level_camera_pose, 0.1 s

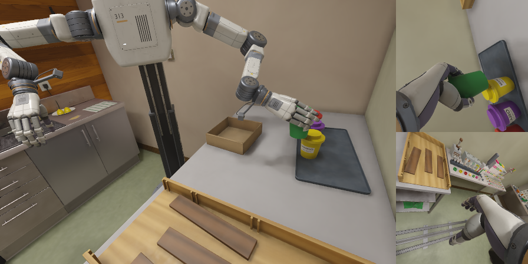R -533 225 513, 0 100 -1, 38 0 -92, 91, tips 15 -6 125, 21 100 126, 4 99 126, -13 100 122, -28 99 105. L 333 319 595, 82 54 20, -23 -2 97, 64, tips 22 -10 123, 21 -90 128, 4 -88 126, -13 -105 122, -28 -102 104. Base. Camera 512, -6 48 88, 99 13 0
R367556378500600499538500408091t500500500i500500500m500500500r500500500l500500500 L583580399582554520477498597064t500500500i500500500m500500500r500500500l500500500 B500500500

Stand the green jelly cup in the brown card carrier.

R367556379500600499538499408090 L576579412582554517481498598049t497484498m500516498l500499499
